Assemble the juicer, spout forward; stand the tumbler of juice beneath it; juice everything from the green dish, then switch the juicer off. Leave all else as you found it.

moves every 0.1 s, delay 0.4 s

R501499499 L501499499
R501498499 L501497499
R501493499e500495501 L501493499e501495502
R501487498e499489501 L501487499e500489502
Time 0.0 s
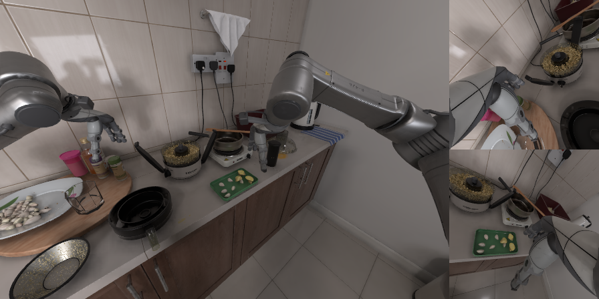C530 R526567351500600500494500600103t509490633i525612635m507613635r489613631e611538317 L409561354500600500506500400104t509510633i525388635m507387635r489387631e357558276 E497529

R500481498e500482501 L501480498e501482501
R500477498e499479500 L501476498e501478502
R501474499e499478500 L501473499e502478503
R501475499e499480501 L501475499e502480504
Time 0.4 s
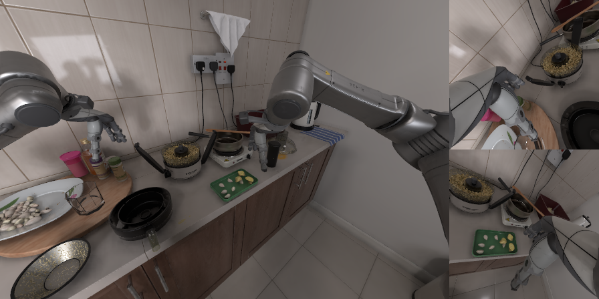C530 R526567351500600500494500600103t509490633i525612635m507613635r489613631e611539317 L409561354500600500506500400104t509510633i525388635m507387635r489387631e357560276 E497529

R501476500e499480501 L501477499e501480502
R501479499e500481501 L501479499e501481502
R501479499e500480500 L500478498e501481502
R501479499e500481501 L500479498e501481502
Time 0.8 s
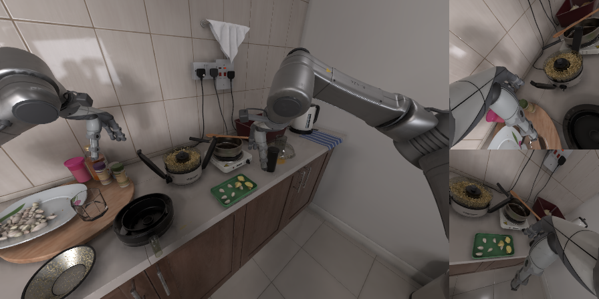C530 R526566351500600500494500600103t509490633i525612635m507613635r489613631e611538317 L409559354500600500506500400104t509510633i525388635m507387635r489387631e357558277 E497529

R501477498e499480501 L501478498e501480502
R500477498e499479501 L501477499e501479502
R501478499e499479501 L501477499e501479502
R501478499e500480501 L501478499e501479502
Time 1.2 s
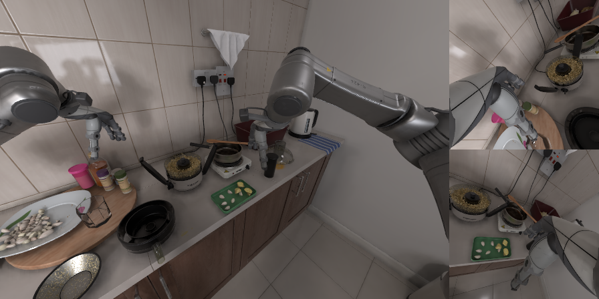C530 R526565351500600500494500600103t509490633i525612635m507613635r489613631e611538317 L409559354500600500506500400104t509510633i525388635m507387635r489387631e357558277 E497529

R501477499e500479500 L501477499e501478502
R501479499e499481500 L501479499e501481502
R501483499e500484501 L501482498e501485502
R501482499e500483501 L501481498e501484502
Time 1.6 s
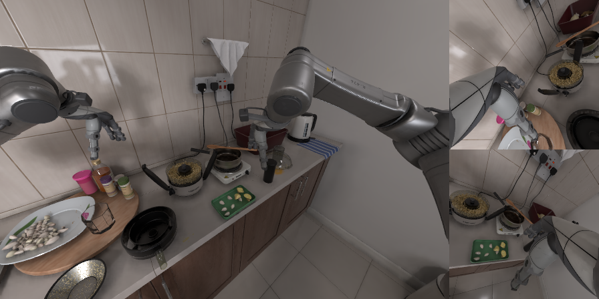C530 R526566351500600500494500600103t509490633i525612635m507613635r489613631e611538317 L409559354500600500506500400104t509510633i525388635m507387635r489387631e357559277 E497529

R500483498e500482501 L501482499e500482501
R501487498e500487501 L501487499e500486500
R501493498e500494501 L501493498
hold
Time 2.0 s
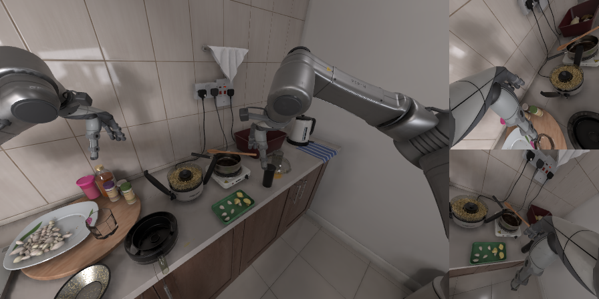C530 R526566351500600500494500600103t509490633i525612635m507613635r489613631e611538317 L409559353500600500506500400104t509510633i525388635m507387635r489387631e357558276 E497529

hold
hold
B501496505
B502486516
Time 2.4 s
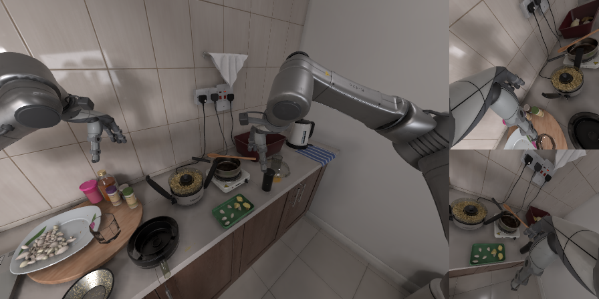C530 R526568351500600500494500600103t509490633i525612635m507613635r489613631e611538317 L409561353500600500506500400104t509510633i525388635m507387635r489387631e356558276 E497529

R502499499 B504474531
B507463544
B510453555
B512445564
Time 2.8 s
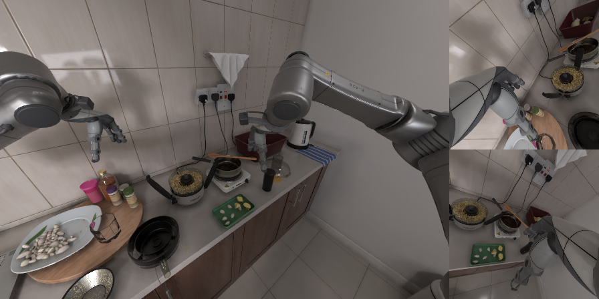C530 R526567351500600500494500600103t509490633i525612635m507613635r489613631e612538316 L409561353500600500506500400104t509510633i525388635m507387635r489387631e357558277 E497529

B513440572
B514437576
B514436577
L500499499 B514438575
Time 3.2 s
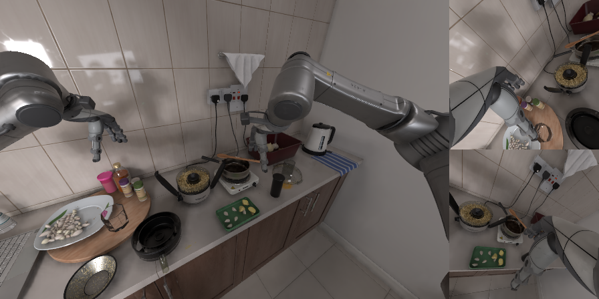C530 R526567351500600500494500600103t509490633i525612635m507613635r489613631e612538314 L410560354500600500506500400104t509510633i525388635m507387635r489387631e356558280 E497529

B513441571
B512446565
B510454555
B507464544
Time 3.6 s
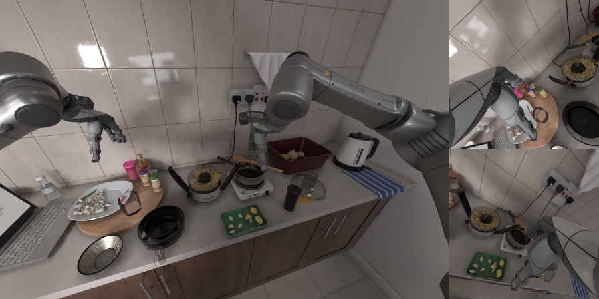C530 R526567351500600500494500600103t509490633i525612635m507613635r489613631e611538313 L409561354500600500506500400104t509510633i525388635m507387635r489387631e355558280 E497529

B504474531
B502486517
hold
hold
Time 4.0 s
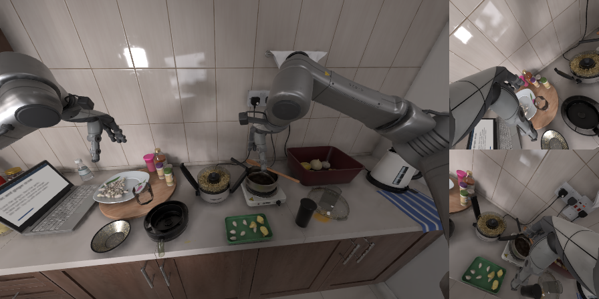C530 R526568351500600500494500600103t509490633i525612635m507613635r489613631e610538315 L409560354500600500506500400104t509510633i525388635m507387635r489387631e354558278 E497529

hold
hold
hold
hold
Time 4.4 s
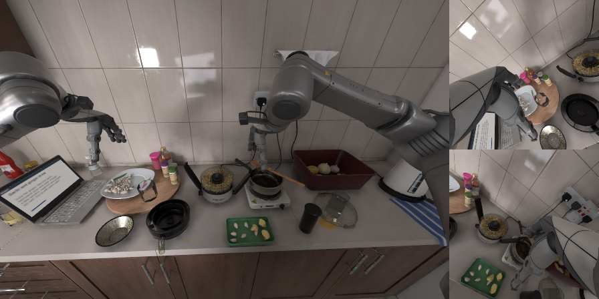C530 R526567351500600500494500600103t509490633i525612635m507613635r489613631e611538317 L409560353500600500506500400104t509510633i525388635m507387635r489387631e356558276 E497529

hold
hold
hold
E500508
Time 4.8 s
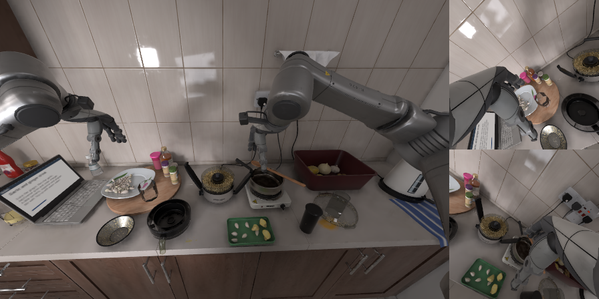C530 R526567351500600500494500600103t509490633i525612635m507613635r489613631e611538317 L409561354500600500506500400104t509510633i525388635m507387635r489387631e356558276 E497529

E500527
E501548
E501556
E501543
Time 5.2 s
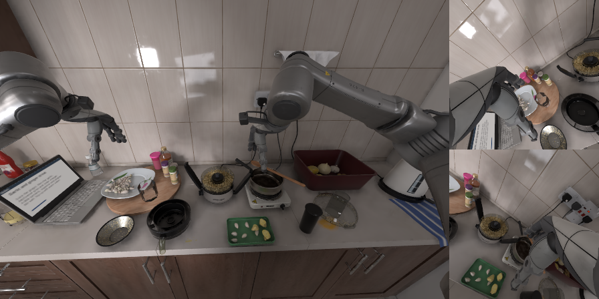C530 R526567351500600500494500600103t509490633i525612635m507613635r489613631e611538317 L409561354500600500506500400104t509510633i525388635m507387635r489387631e357558276 E497529

hold
hold
hold
hold
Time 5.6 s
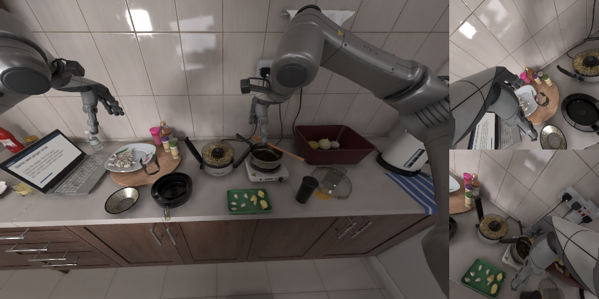C541 R526563352500600500494500600103t509490633i525612635m507613635r489613631e612534317 L410556355500600500506500400104t509510633i525388635m507387635r489387631e357554277 E497540

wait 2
L504510496500503500500t500499500i500501500m500501500r500501500
L508522494499506500500t501495501i500505501m500505500r500505500
L512534492499509500500t501492500i500508500m500508500r500508500
L514541491499511499500t501491500i500509500m500510500r500510500
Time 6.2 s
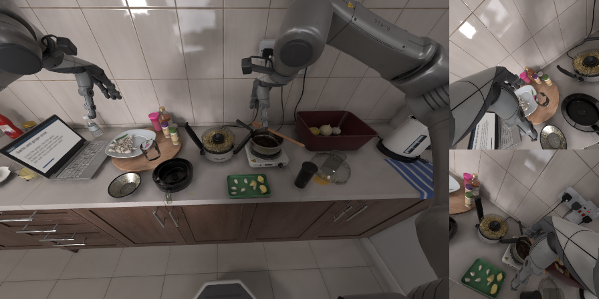C544 R526562352500600500495500600103t509490633i525612635m507613635r489613631e612533318 L410555355500600500505500400104t509510633i525388635m507387635r489387631e357553278 E497543

L515545490498512499500t502491500i500509500m500510500r500510500
L515546490498512499500t502490500i500509500m500511500r500510500
L516546490498512499500t502490500i500510500m500511500r500510500
L516546489498513499500t502489500i500511500m500511500r500511500
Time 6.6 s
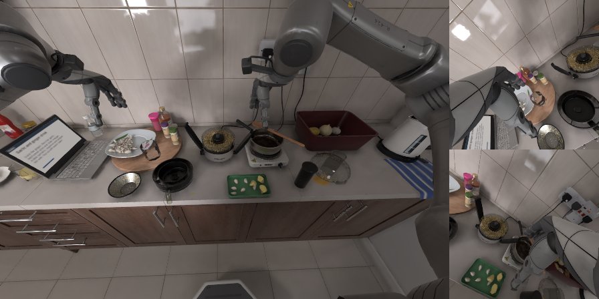C544 R526562352500600500495500600103t509490633i525612635m507613635r489613631e612533318 L412564354500600499498499400095t510505634i525394636m506392635r489392631e355557275 E497543

L515546489498513499500t502490500i500510500m500506500r500510500
L515546490498512499500t501487499m500504499r500506500
L515546490498512499500t500502500i500501500m500501500r500501500
L515546490499512499500t500502500i500501500m500503500r500501500
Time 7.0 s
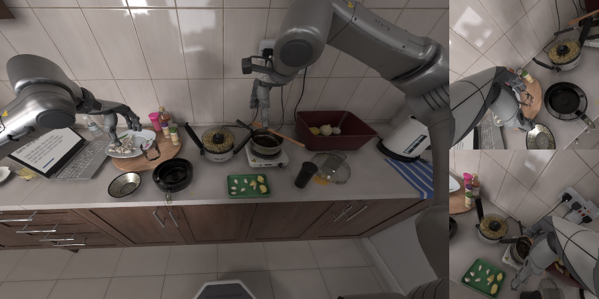C544 R526562352500600500495500600103t509490633i525612635m507613635r489613631e612533318 L419583350501600496480496402069t512492634i525406635m506407635r489405631e354568270 E497543

L515545490499512499500t500493499i500506499m500502500
L514542491498511499500t502472495i499516498m500507499
L510534493499509500500t500500501i500500501m500500501
L506526494499506500500t498510502i500493501m500499501
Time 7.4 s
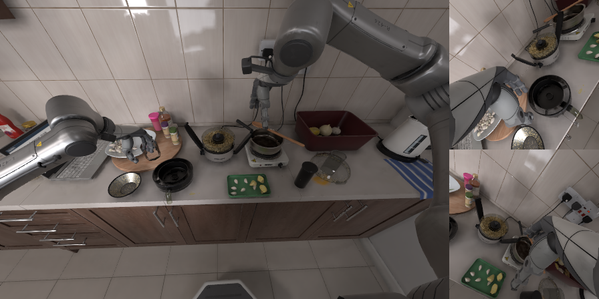C544 R526562352500600500495500600103t509490633i525612635m507613635r489613631e612533318 L425604346501600493462494408050t514480633i525415636m506413635r489415631e355579266 E497543

L503513496
L502504498
hold
hold
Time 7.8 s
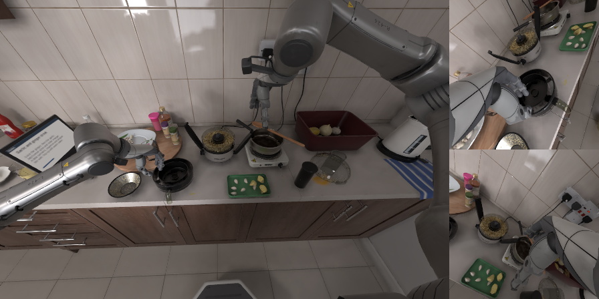C544 R526562352500600500495500600103t509490633i525612635m507613635r489613631e612533318 L430621343500600491448492415029t516467632i524425635m506418635r489415631e357589263 E497543

hold
hold
L501498499
L501497498
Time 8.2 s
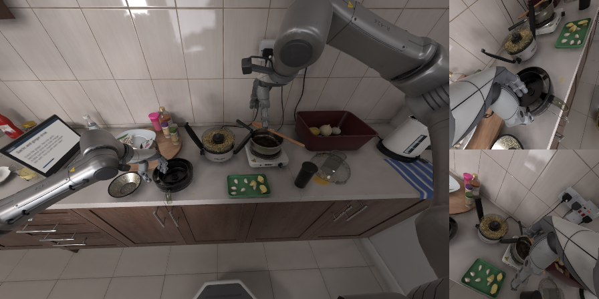C544 R526562352500600500495500600103t509490633i525612635m507613635r489613631e612533318 L431625342500600490446492416049t513481634i524416636m506416636r489415631e357591263 E497543

hold
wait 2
L500510499501501500500
L500520499
L500525498
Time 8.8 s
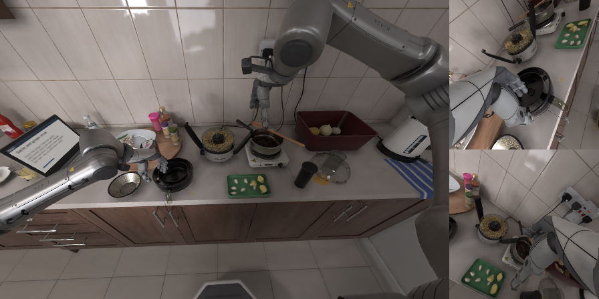C544 R526562352500600500495500600103t509490633i525612635m507613635r489613631e612533318 L431625342500600490446492416049t513481634i524416636m506416636r489415631e357591263 E497543

L500524497
L501523497
L501520497
L501512498
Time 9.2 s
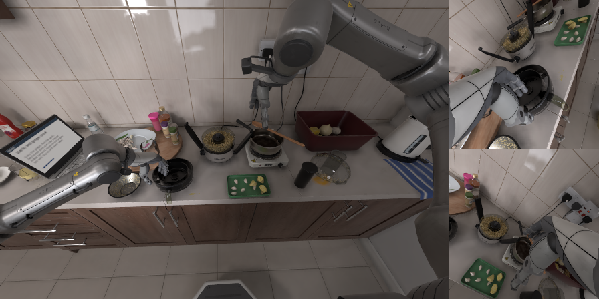C544 R526562352500600500495500600103t509490633i525612635m507613635r489613631e612533318 L431630342500600491445492417049t513481634i524416636m506416636r489415631e358593261 E497543

hold
hold
Lt501497500i500502500m500502500r500502500
Lt501494500i500505500m500506500r500505500
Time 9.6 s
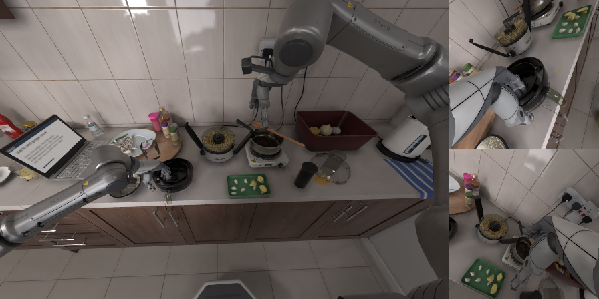C544 R526562352500600500495500600103t509490633i525612635m507613635r489613631e612533318 L431640341500600491445492417049t513481634i524416636m506416636r489415631e359598258 E497543

Lt501494500i500505500r500505500
Lt501495500i500506500m500506500r500505500
Lt501496500i500506500m500506500r500505500
Lt501496500i500506500m500506500r500505500
Lt501496500i500506500m500506500r500505500
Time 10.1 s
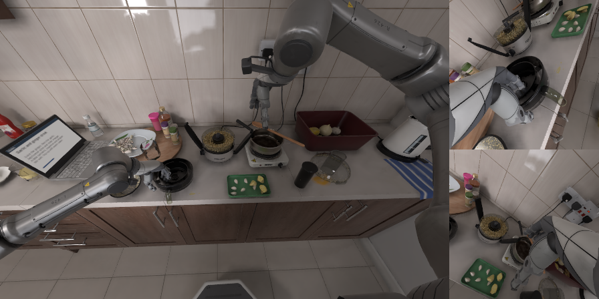C544 R526562352500600500495500600103t509490633i525612635m507613635r489613631e612533318 L431640341500600491445493417041t514477634i524419636m506420636r489419631e360599258 E497543

Lt501496500i500506500m500506500r500505500
Lt500499500i500506500m500506500r500501500
Lt500500499i500506500m500501500
Lt501487497i500506498m500504498r500502499
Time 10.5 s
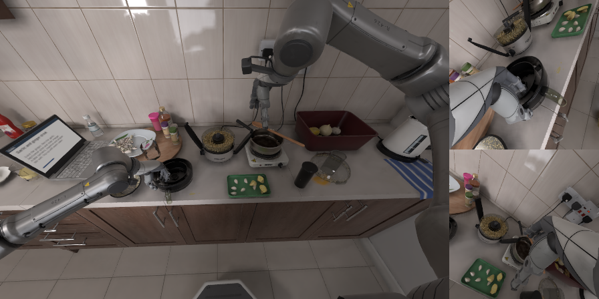C544 R526562352500600500495500600103t509490633i525612635m507613635r489613631e612533318 L431640341500600491445493417029t515472634i524427636m506427636r489425631e360599258 E497543

Lt504465488i498516494m500509496r500505499
Lt505457482i497520491m500512495r500506499
Lt505460483
Lt505459482i498522491m499513494r500506498
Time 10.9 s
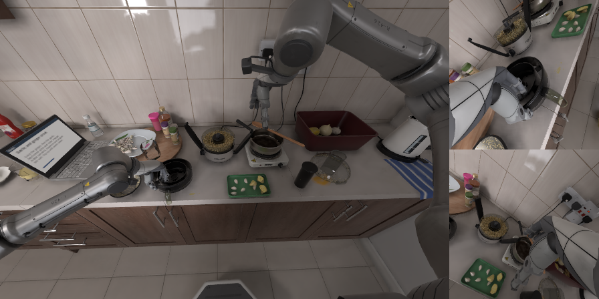C544 R526562352500600500495500600103t509490633i525612635m507613635r489613631e612533318 L431640341500600491445493417025t515473634i525433636m506431636r489427631e360599258 E497543

Lt505459481m499514494r500507498
Lt505458480i498523490
Lt505457480i498524490
Lt505456479m499515494
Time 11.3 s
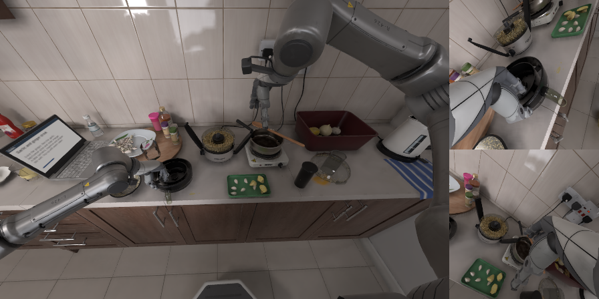C544 R526562352500600500495500600103t509490633i525612635m507613635r489613631e612533318 L431640341500600491445493417021t515469634i524433635m507432636r489428631e360599258 E497543

Lt506453476i498527488m499516493
Lt507449471i496529486m499517492r500508498
Lt508447470m499518492
Lt508447469r499509497
Lt508447470
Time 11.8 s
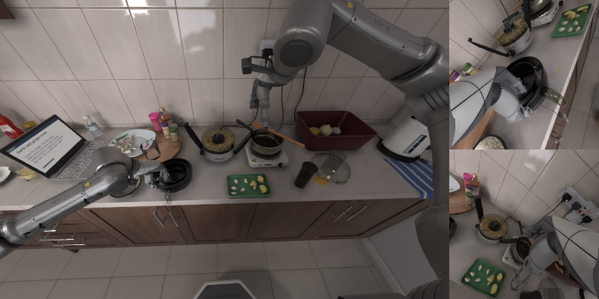C544 R526562352500600500495500600103t509490633i525612635m507613635r489613631e612533318 L431640341500600491445493417021t515469634i525433635m506432636r489428631e360599258 E497543

Lt508447470
Lt508447470
L500497499t508447470i495529486
L501487499t508447470
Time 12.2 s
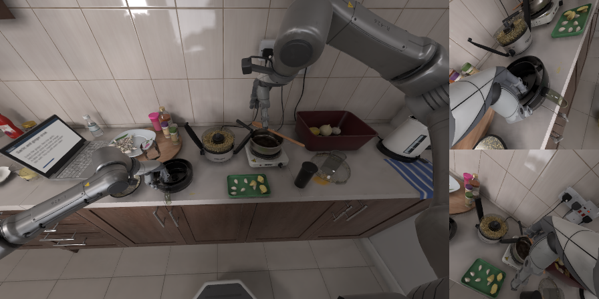C544 R526562352500600500495500600103t509490633i525612635m507613635r489613631e612533318 L431640341500600491445493417021t515469634i526433635m506432636r490428631e360599258 E497543

L502474500500501500500t508448470e498491509
L506462503501502500500t508448470i498531485
L511455506501503499500t507448470
L518452512502504499500t507448470
L524454517502505499500t507448470
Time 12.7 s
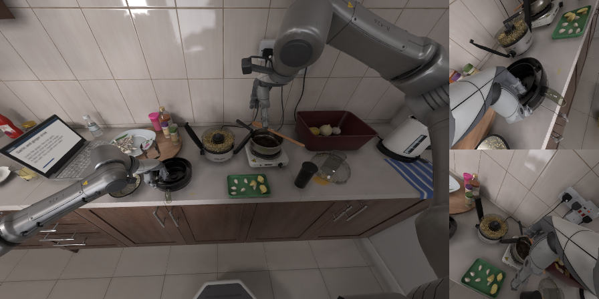C544 R526562352500600500495500600103t509490633i525612635m507613635r489613631e612533318 L431637341500600491445492417020t515469634i522433635m506432636r489429631e359598258 E497543

L529458523502505499500t507448470
L531462527503505499500t507448470
L534468531503505499500t507448470
L536473533503505499500t507448470
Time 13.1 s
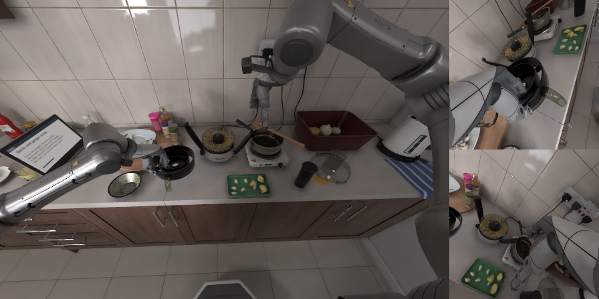C544 R526562352500600500495500600103t509490633i525612635m507613635r489613631e612532318 L436619345500600493441495419020t515469634i524433635m506432636r489429631e359591267 E497543

L538479535503505499500t507448470
L539484536503505499500t507448470
L539489537503504499500t507448470
L539493538504504499500t507448470
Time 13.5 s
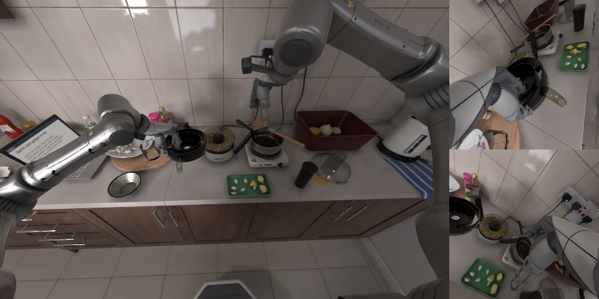C544 R526562352500600500495500600103t509490633i525612635m507613635r489613631e612532317 L449604358501600496435497424020t515469634i524433635m506432636r489429631e368586285 E497543

L538497538504505499500t507448470
L536502535503505499500t507448470
L526509525503503499500t507448470
L516514514t507448470i497530485
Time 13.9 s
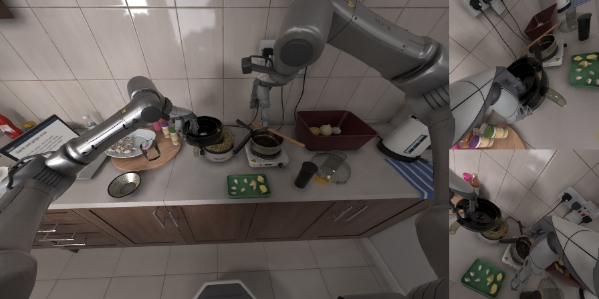C544 R526562352500600500495500600103t509490633i525612635m507613635r489613631e611532317 L465598374501600498430500429020t515469634i524433635m506432636r489429631e383583303 E497543

L505511504t507448470
L500504500501500499500t507448470
Lt507449470
Lt506449470
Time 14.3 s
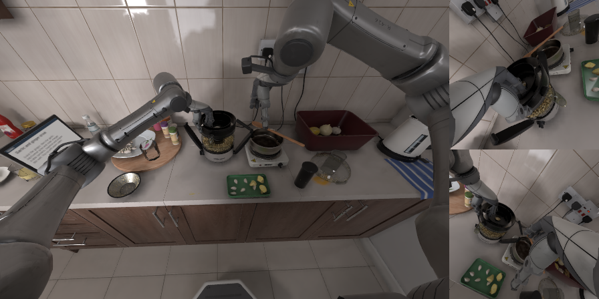C544 R526562352500600500495500600103t509490633i525612635m507613635r489613631e611532317 L478600387501600501426502433020t515469634i524433635m506431636r489429631e397581313 E497543

Lt506449471
Lt506449471m500519491
L499499498t506449471
Lt506449471
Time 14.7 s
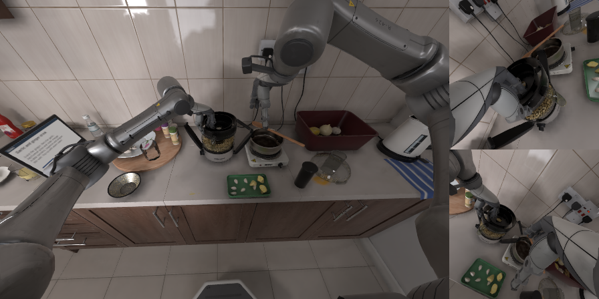C544 R526562352500600500495500600103t509490633i525612635m507613635r489613631e612532317 L480603388502600502426503433020t515468634i523432635m506431636r489429631e399583314 E497543

Lt506449471
Lt506449471
Lt506449471
Lt506449471
L499503498t506449471
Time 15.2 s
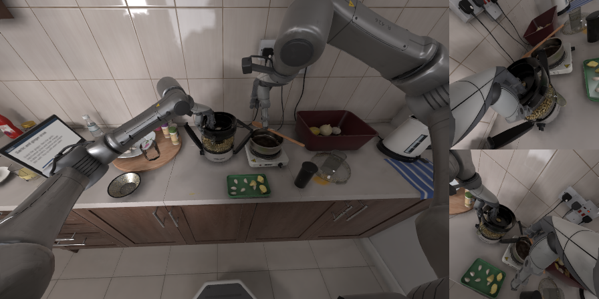C544 R526562352500600500495500600103t509490633i525612635m507613635r489613631e611532317 L479603388502600502426503433020t515468634i523433635m507432636r489429631e399583314 E497543

L497510497500499501500t506449471
L497515497t506449471
L499516498t506449471
L500515499t506449471
L500514499t505449471
L500510498t505449471
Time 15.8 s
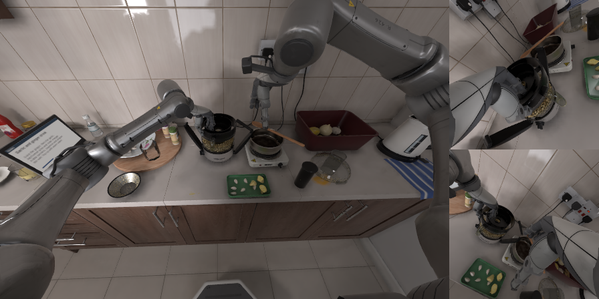C544 R526562352500600500495500600103t509490633i525612635m507613635r489613631e611532317 L479606387501600502426502433020t515468634i523433635m507432636r489429631e399584313 E497543

L500505498t505449471
Lt505449471
Lt505449471
Lt505449471
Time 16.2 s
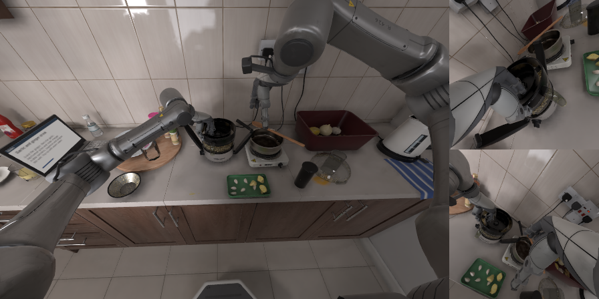C544 R526562352500600500495500600103t509490633i525612635m507613635r489613631e611532317 L479613387501600501426502432020t515468634i523433635m507432636r489429631e399588311 E497543

L499499499500500500500t501471489i499516494m500510496r500504499
Lt500499500i500501500m500501500r500501500
Lt500501500i500499500m500499500r500499500
L500500499
Li500499500m500499500r500499500
Lt500500499m500499500r500499500
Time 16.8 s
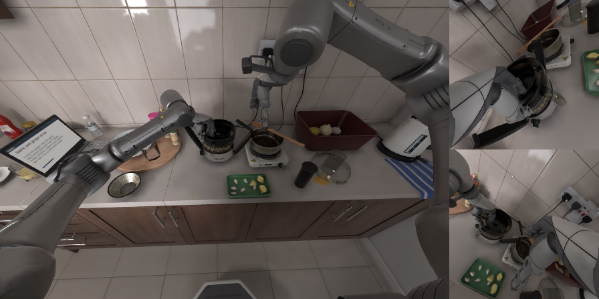C544 R526562352500600500495500600103t509490633i525612635m507613635r489613631e611532317 L479613387501600502426502433021t515469634i523432635m507431636r489428631e399589311 E497543

Lt500503500i500495500m500495500r500495500
Lt499507499i500491499m500492499r500490500
Lt499507500i501490499m500493499r499490500
Lt499503500i501496500r499495500
Lr499500500
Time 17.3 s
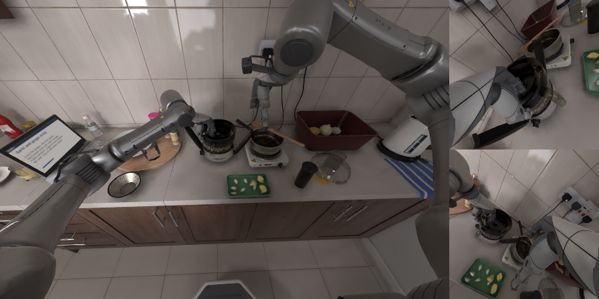C544 R526562352500600500495500600103t509490633i525612635m507613635r489613631e611532317 L479614387501600502426502433026t515472634i523430636m507429636r489427631e399589311 E497543

Lr500503500
L500493498r500503500
L500484499r500503500
L500475499
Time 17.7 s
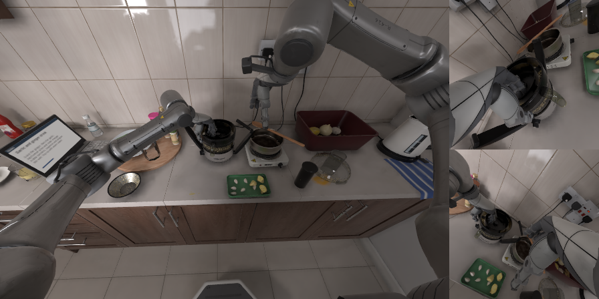C544 R526562352500600500495500600103t509490633i525612635m507613635r489613631e611532317 L479614387501600502426502433041t514478634i524421635m507421635r488416631e399589311 E497543

L499469498
L500469498
L500474499
L500482499
